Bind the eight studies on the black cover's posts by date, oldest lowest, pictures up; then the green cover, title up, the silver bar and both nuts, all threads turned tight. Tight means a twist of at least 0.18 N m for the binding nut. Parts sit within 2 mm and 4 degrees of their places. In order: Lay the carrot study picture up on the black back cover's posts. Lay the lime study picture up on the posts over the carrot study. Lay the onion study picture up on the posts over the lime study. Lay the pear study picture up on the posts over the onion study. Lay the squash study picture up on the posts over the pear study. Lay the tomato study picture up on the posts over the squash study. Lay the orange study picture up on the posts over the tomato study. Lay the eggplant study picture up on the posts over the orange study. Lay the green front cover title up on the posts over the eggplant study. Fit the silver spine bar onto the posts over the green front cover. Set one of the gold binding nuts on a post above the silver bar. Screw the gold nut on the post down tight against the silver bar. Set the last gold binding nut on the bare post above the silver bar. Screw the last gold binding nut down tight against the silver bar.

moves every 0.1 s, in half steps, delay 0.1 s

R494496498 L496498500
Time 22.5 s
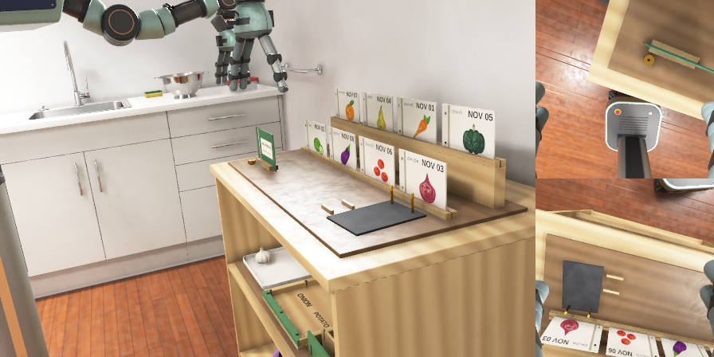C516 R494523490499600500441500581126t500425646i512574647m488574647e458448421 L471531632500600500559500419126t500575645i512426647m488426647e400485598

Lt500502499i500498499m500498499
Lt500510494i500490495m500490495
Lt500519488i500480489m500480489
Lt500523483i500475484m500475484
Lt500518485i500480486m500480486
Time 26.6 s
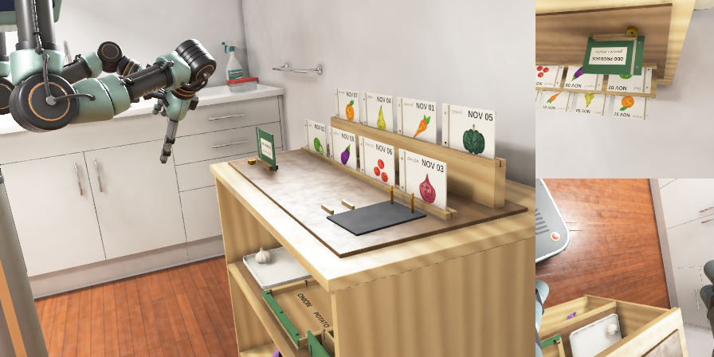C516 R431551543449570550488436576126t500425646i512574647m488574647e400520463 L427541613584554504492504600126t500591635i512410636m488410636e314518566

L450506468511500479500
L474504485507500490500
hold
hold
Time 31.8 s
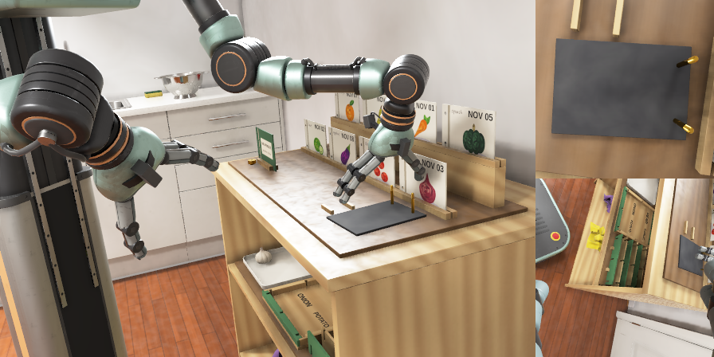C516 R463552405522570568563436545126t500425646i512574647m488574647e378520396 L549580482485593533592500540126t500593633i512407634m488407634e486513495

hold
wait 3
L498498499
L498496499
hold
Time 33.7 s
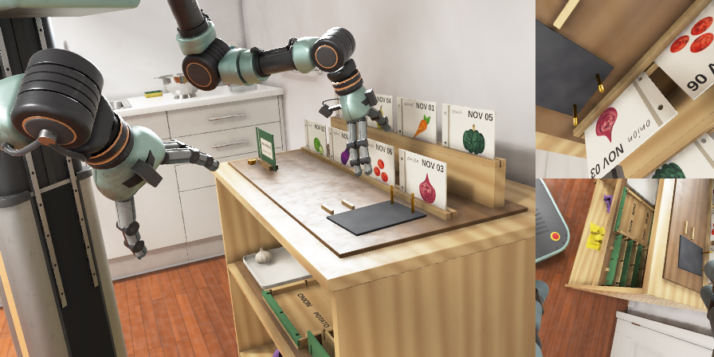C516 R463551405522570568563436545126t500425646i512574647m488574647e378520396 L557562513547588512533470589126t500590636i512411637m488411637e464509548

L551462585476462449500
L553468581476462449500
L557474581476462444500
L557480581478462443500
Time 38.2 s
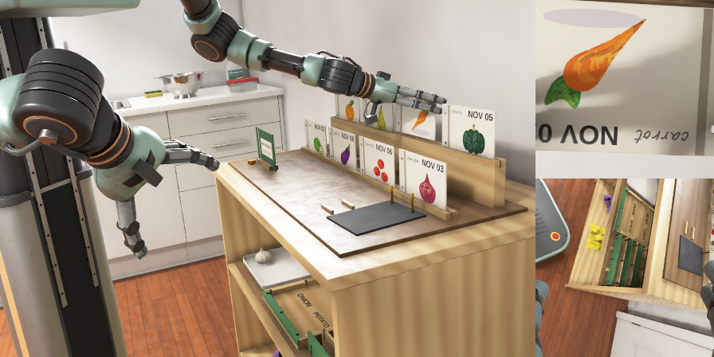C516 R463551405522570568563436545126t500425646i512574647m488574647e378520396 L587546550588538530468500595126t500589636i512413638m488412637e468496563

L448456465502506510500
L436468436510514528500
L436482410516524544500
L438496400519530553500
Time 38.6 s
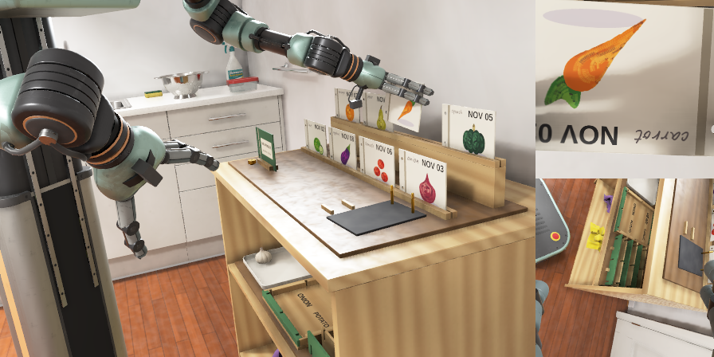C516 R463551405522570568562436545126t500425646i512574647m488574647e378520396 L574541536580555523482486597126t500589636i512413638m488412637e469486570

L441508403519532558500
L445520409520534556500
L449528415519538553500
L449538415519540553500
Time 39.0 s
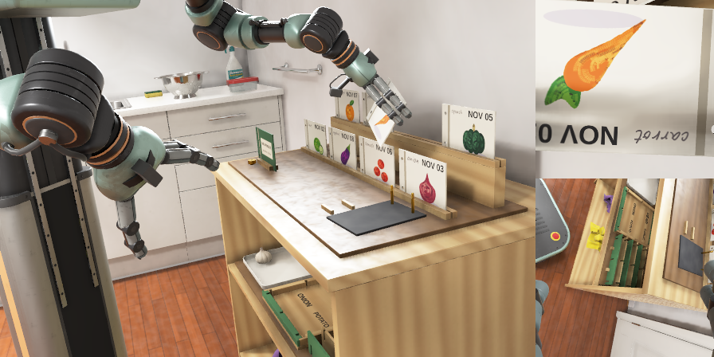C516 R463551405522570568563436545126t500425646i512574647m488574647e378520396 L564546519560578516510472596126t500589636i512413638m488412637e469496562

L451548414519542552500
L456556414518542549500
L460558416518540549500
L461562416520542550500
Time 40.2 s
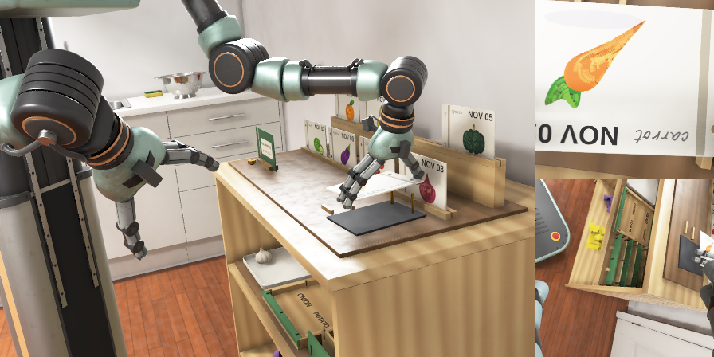C516 R463552405522570568563436545126t500425646i512574647m488574647e378520396 L549582480485593533592500540126t500589636i512413638m488412637e486513494

hold
L497500501
hold
hold
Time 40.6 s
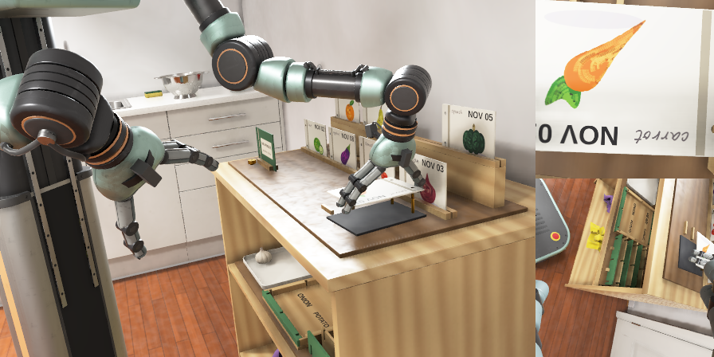C516 R463551405522570568562436545126t500425646i512574647m488574647e377520396 L549584480485593534592501539126t500589636i512413638m488412637e487512493

L500502500
L498506499498500499500
L497506501
L497506503
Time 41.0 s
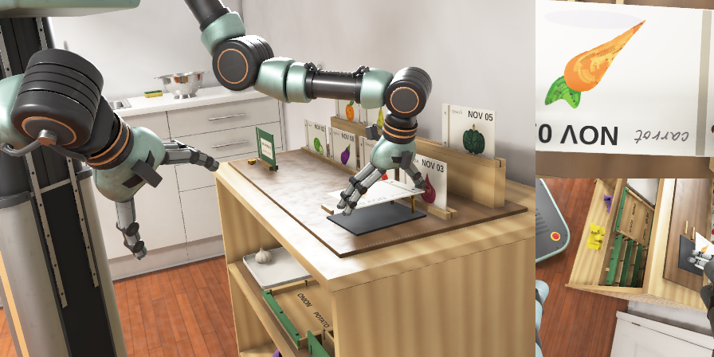C516 R463552405522570568563436545126t500425646i512574647m488574647e378520396 L549585480486593533592501539126t500589636i512413638m488412637e487512493

L497508501
L498508499
L500508500t500493504i500507503
L499508502
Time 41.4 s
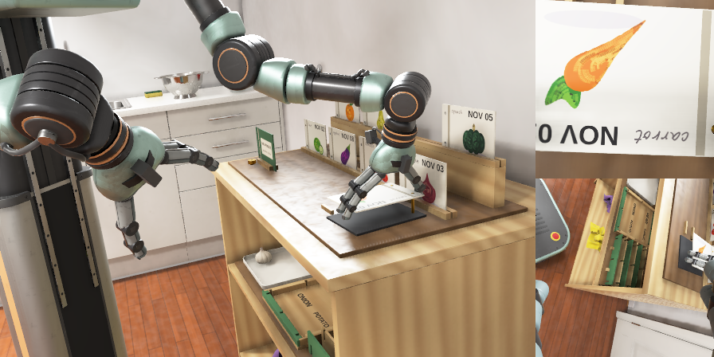C516 R463551405522570568563436545126t500425646i512574647m488574647e378520396 L549587480485593533592501539126t500589636i512413638m488412637e488512493

L497510501
L497508501
L497508501
L499508502
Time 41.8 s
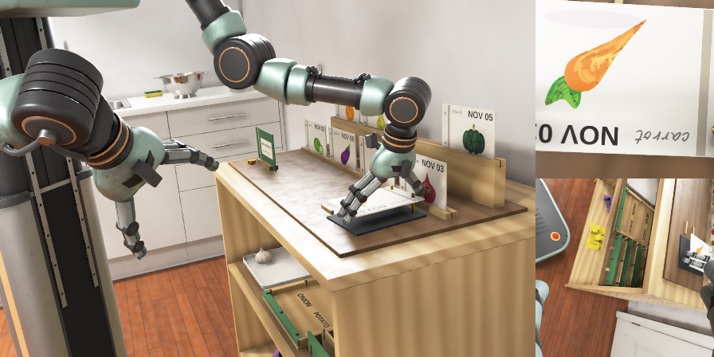C516 R463551405522570568562436545126t500425646i512574647m488574647e378520396 L549589480486593533592501539126t500589636i512414638m488412637e488512492

hold
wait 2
L497500501
L497500501498500499500
L497498501491500496500
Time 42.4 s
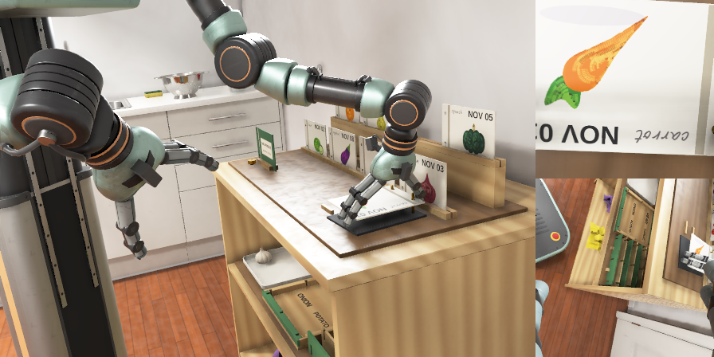C516 R463551405522570568562436545126t500425646i512574647m488574647e378520396 L549590480486593533592500539126t500590636i512414638m488412637e488511492

L497498501483500495500
L497498501486500496500
hold
hold
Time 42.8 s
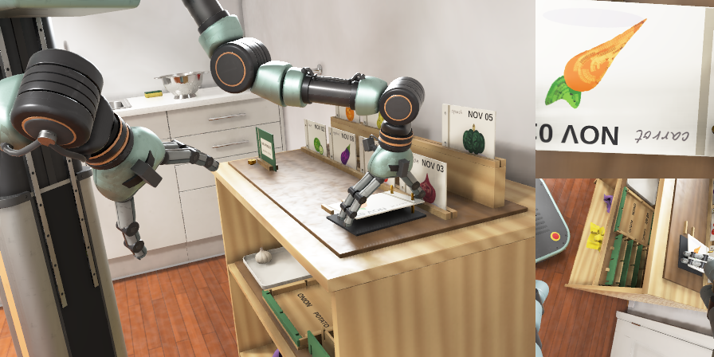C516 R463551405522570568562436545126t500425646i512574647m488574647e378520396 L549590480488596525592501539126t500590636i512414638m488412637e485514496

L500500500
hold
hold
L499506502506500502500
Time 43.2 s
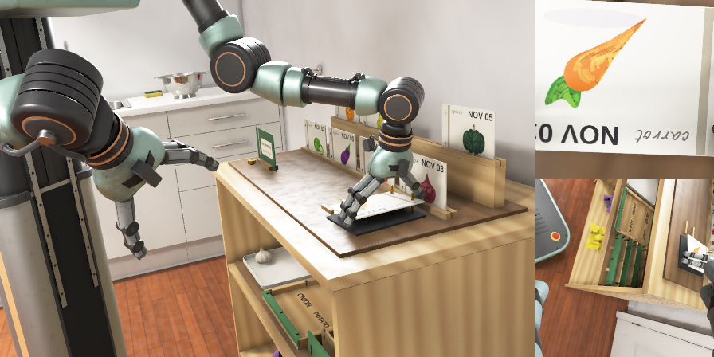C516 R463552405522570568562436545126t500425646i512574647m488574647e378520396 L549590480488596525592501539126t500589636i512414638m488412637e486513496

L500514500511500505500t500494504i500505503m500504503
L498512499509500504500t500498501i500502501m500502501
Lt500501500i500499500m500500499
Lt500501499i500499499m500499499
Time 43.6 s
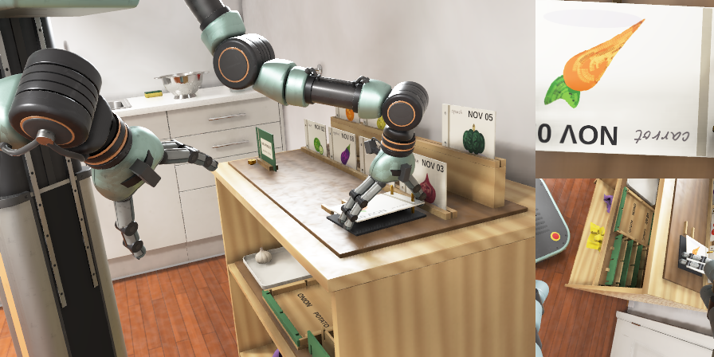C516 R463552405522570568562436545126t500425646i512574647m488574647e378520396 L549592479487594531592500539126t500591635i512413638m488411637e488512493

L497498501i500499499
L497476503501500503500t500499500
L496452505
L497442507504498502500i500498499
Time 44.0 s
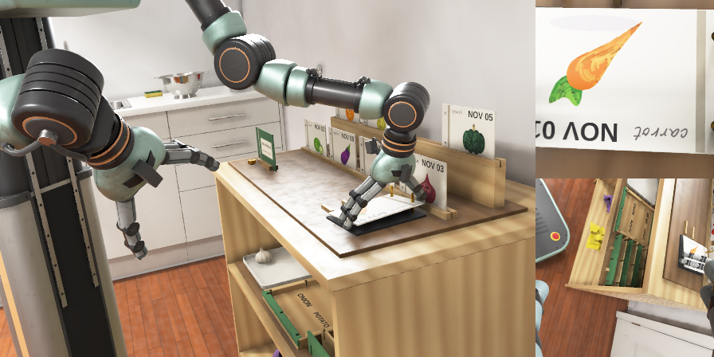C516 R463552405522570568563436545126t500425646i512574647m488574647e378520396 L549588480486594531592501539126t500591634i512412637m488410635e487512494

L497448507504498500500t500501499i500497498m500499499
L498470504t500502499i500497498m500498499
Li500497498
hold
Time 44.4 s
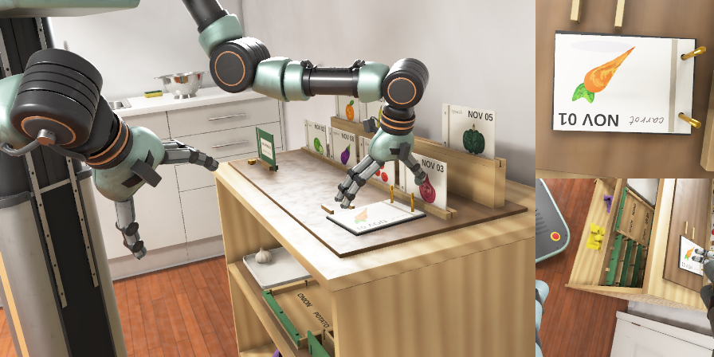C516 R463551405522570568562436545126t500425646i512574647m488574647e378520396 L549581481486594533592500540126t500593633i512409635m488408635e486513494

L497498501
hold
hold
hold
hold
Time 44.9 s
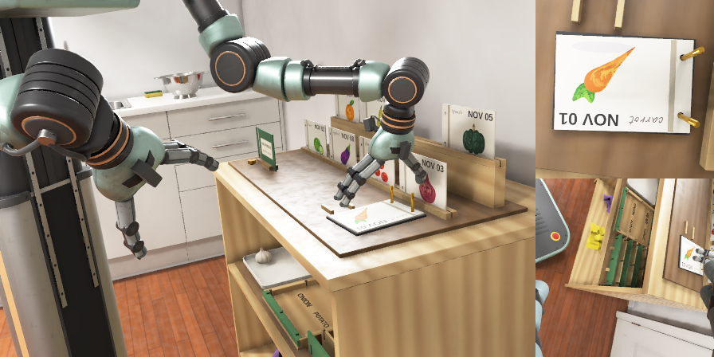C516 R463551405522570568562436545126t500425646i512574647m488574647e378520396 L549581481486593533592500540126t500594633i512408634m488408634e486513495

L499500502
hold
hold
L499498502
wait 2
L490496518495490487500t500498501i500502501m500502501
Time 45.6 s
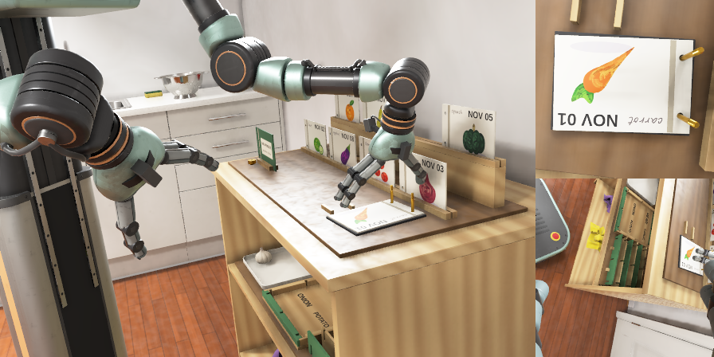C516 R463551405522570568563436545126t500425646i512574647m488574647e378520396 L549581481487594532592499540126t500593633i512408634m488408634e486513495

L481492535487478473500t500495503i500504503m500504503
L473486554482470460500t500498501i500501501m500502501
L470482561481464453500t500496502i500503502m500503502
L470480570481462448500t500502499i500499499m500499499
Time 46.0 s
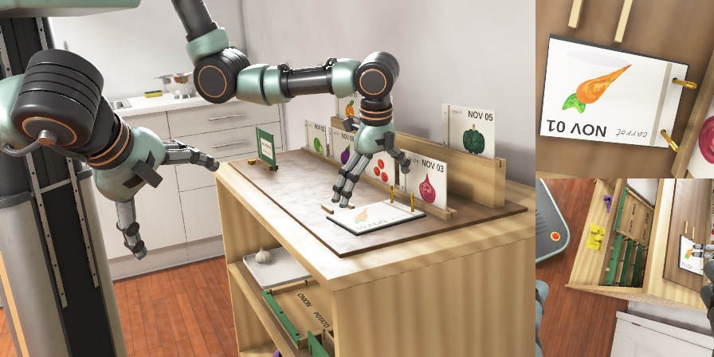C516 R463551405522570568562436545126t500425646i512574647m488574647e378520396 L544578492510597520576479562126t500590635i512411636m488411636e470520513

L474478576482462445500
L480478583483464443500
L485480587484464441500t500501500m500499500
L487480597483466443500
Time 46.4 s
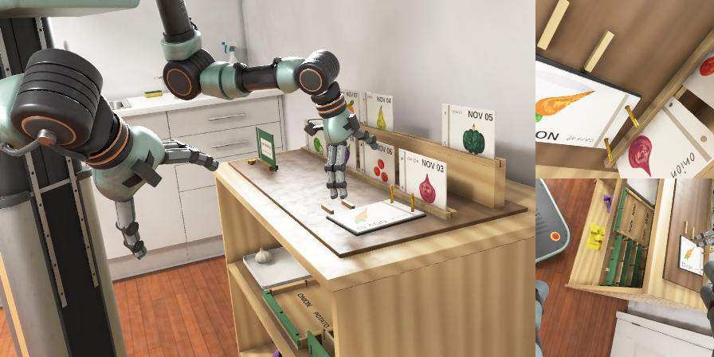C516 R463551405522570568562436545126t500425646i512574647m488574647e378520396 L541574510545588516544463582126t500592634i512409635m488409635e450514540

L486480605484468445500
L487482614487472449500
L489484619489476454500
L494484623492482458500
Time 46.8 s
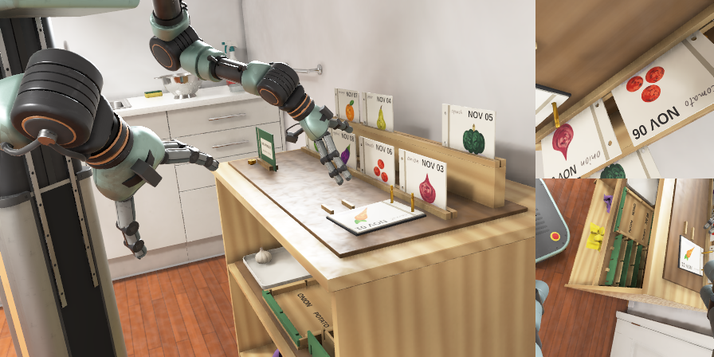C516 R463551405522570568562436545126t500425646i512574647m488574647e378520396 L540570531567571519517460590126t500592634i512409635m488409636e443496565

L500482628496486459500
L505480628494488463500
L506478624493492465500
L504478623491494466500
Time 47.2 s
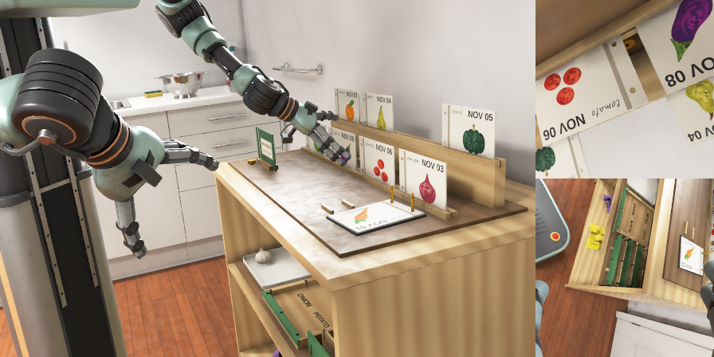C516 R463551405522570568562436545126t500425646i512574647m488574647e378520396 L541566558583552522499462592126t500592634i512409635m488409636e448478578

L499478626488494467500
L495478624485494468500
L490476626482494471500
L482478629480494474500
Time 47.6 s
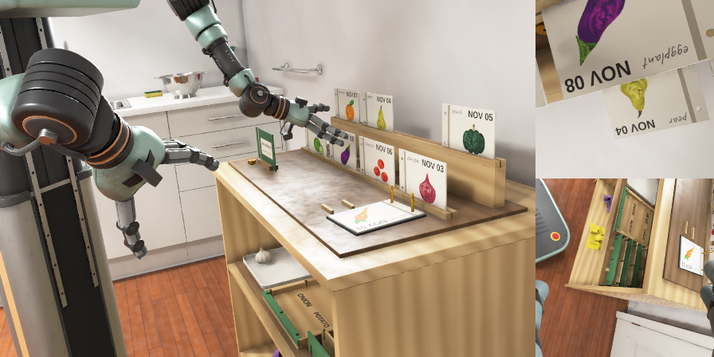C516 R463551405522570568562436545126t500425646i512574647m488574647e378520396 L540561589592533520488475596126t500592634i512409635m488409636e451471581

L474484628477494482500
L465494629473492491500
L461510623472484504500
L462522612474476511500
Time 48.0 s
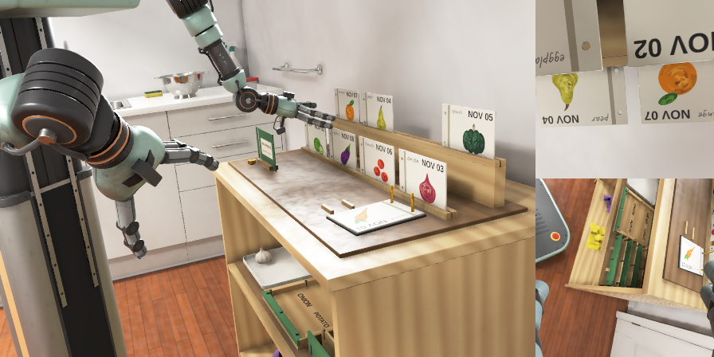C516 R463551405522570568562436545126t500425646i512574647m488574647e378520396 L534561613592532521481491598126t500592634i512409635m488409636e450471581

L468524591479474513500
L478518562486480512500
L489508530492488508500
hold
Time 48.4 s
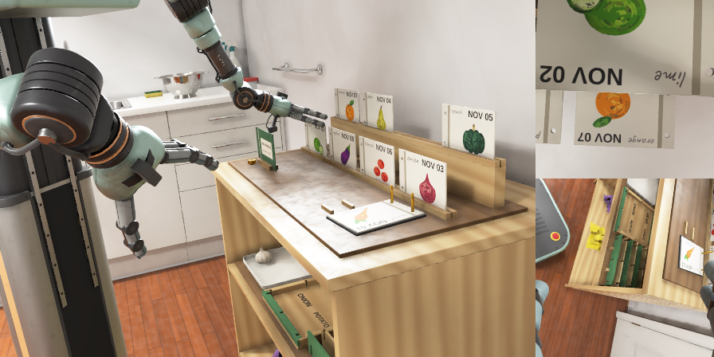C516 R463551405522570568562436545126t500425646i512574647m488574647e378520396 L529565628586542529468500595126t500592634i512409635m488409636e450473580

hold
L499498497
L499502497
L502518496
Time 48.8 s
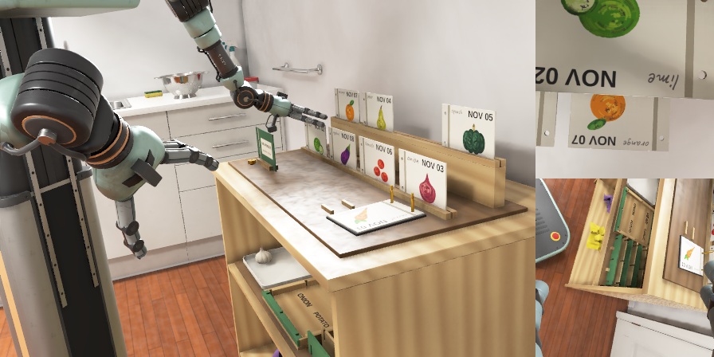C516 R463551405522570568562436545126t500425646i512574647m488574647e378520396 L529566627586542529468500595126t500592634i512409635m488409636e450473580

L504532495
L509536499
L513530501
L512528503
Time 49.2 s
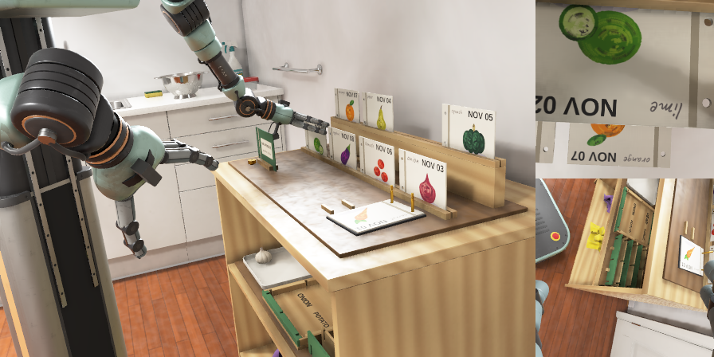C516 R463551405522570568562436545126t500425646i512574647m488574647e378520396 L531573628586542529468500595126t500592634i512409635m488409636e450484575

L512524503t500501499i500498499m500499499
L510514502
L510502502
Lt500501499m500499499
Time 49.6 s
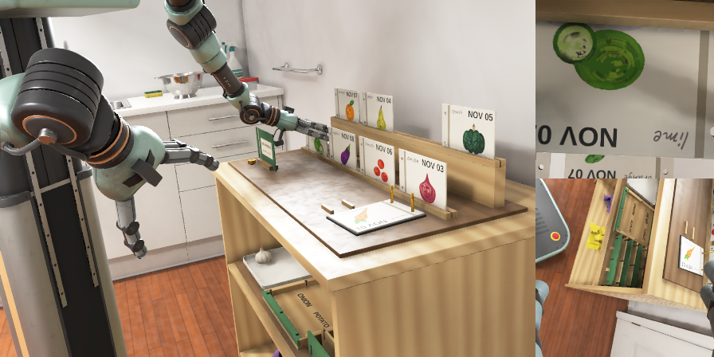C516 R463551405522570568562436545126t500425646i512574647m488574647e378520396 L533577628586542529468500595126t500593634i512408635m488408635e454490570

hold
Lt500499501i500501501m500501500
Lt500490508i500509507m500509507
Lt500488509i500512509m500512509
Lt500495503i500509506m500505504
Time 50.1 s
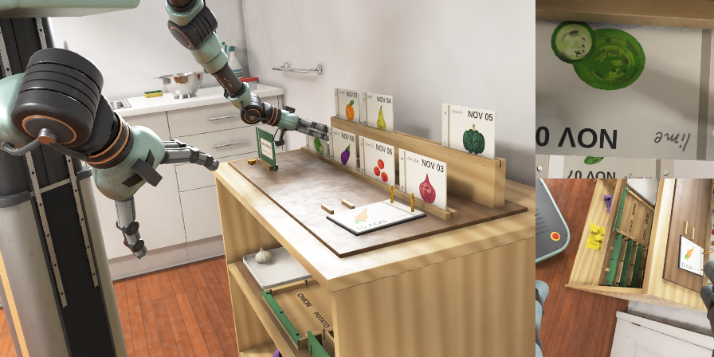C516 R463551405522570568562436545126t500425646i512574647m488574647e378520396 L533577629586543529467500595126t500590637i512411638m488409636e454490570

Li500501500m500503501
Lt500493503i500504501m500506502
Lt500489505i500505501m500508503
L497498497i500506503
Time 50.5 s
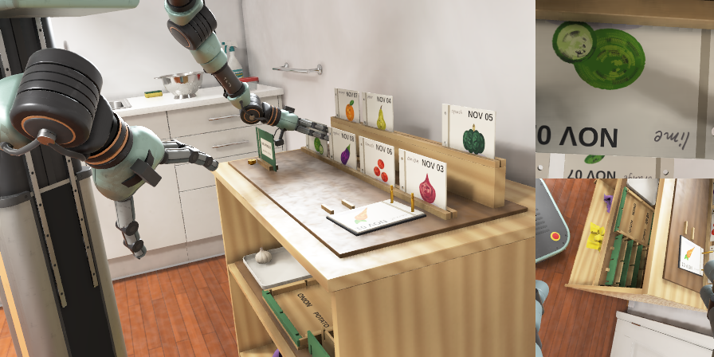C516 R463551405522570568562436545126t500425646i512574647m488574647e378520396 L533577628586543529468500595126t500589636i512412638m488410636e454490570

L492498494t500490506i500508504m500509505
L491498496
hold
L496498498
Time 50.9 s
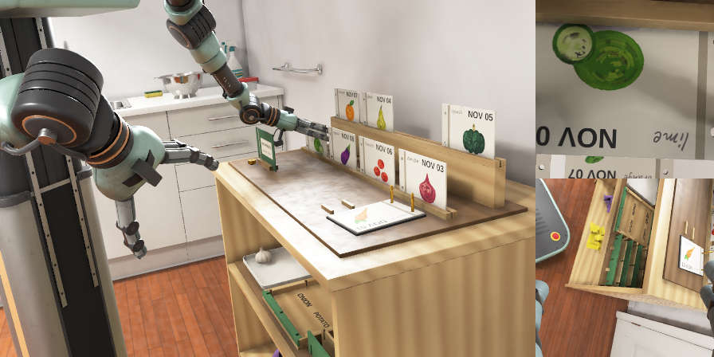C516 R463551405522570568562436545126t500425646i512574647m488574647e378520396 L532577628586542529468500595126t500589637i512413638m488411636e453489571

hold
hold
L498486499
L498468499
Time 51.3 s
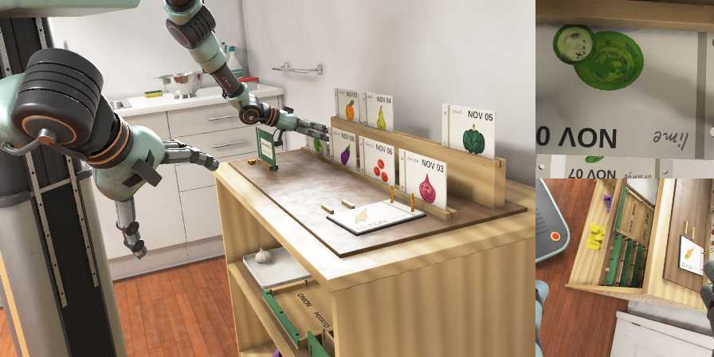C516 R463551405522570568562436545126t500425646i512574647m488574647e378520396 L532576628586542529467500595126t500589637i512413638m488411636e453488572

L499456497
L495452496
L492454477504504500500
L486458451512508498500
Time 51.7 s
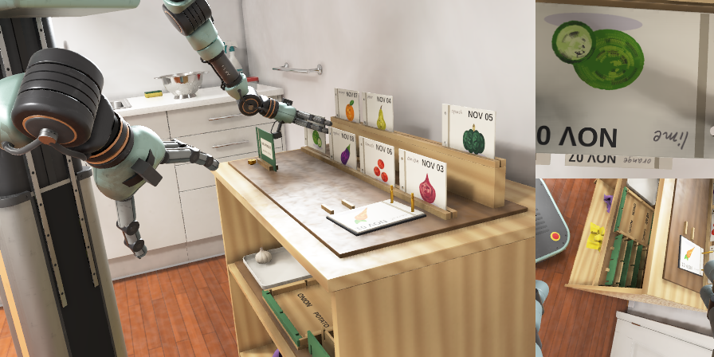C516 R463551405522570568562436545126t500425646i512574647m488574647e378520396 L531568628586543529468500595126t500589637i512413638m488411636e451475579

L497470420519510497500
L519484393526510496500t500491505i500508504
L533492375529508499500
L532492368527504503500
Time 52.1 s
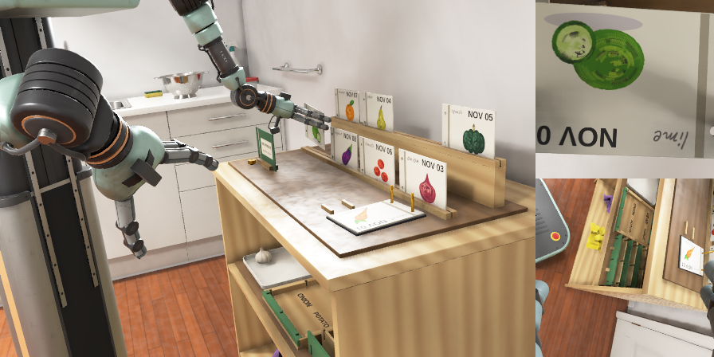C516 R463551405522570568562436545126t500425646i512574647m488574647e378520396 L533563609588537529474486596126t500589637i512413638m488411636e451469582

L525490369525500508500
L518488369520498515500
L510486368517496522500
L501486368515494532500
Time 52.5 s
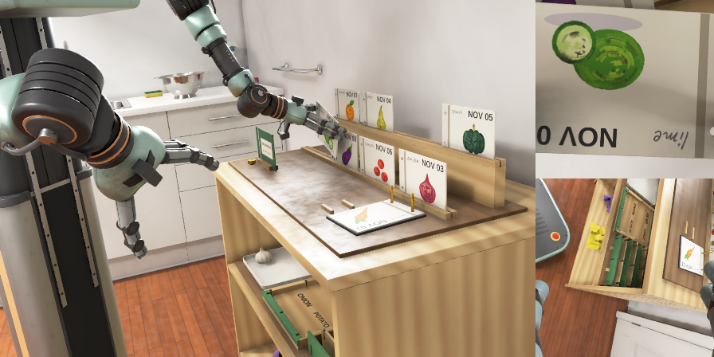C516 R463551405522570568562436545126t500425646i512574647m488574647e378520396 L538561578584540537475467591126t500589637i512413638m488411636e451473580

L496488370513494542500
L491490372511498552500
L485494372507504560500
L483496376503512564500
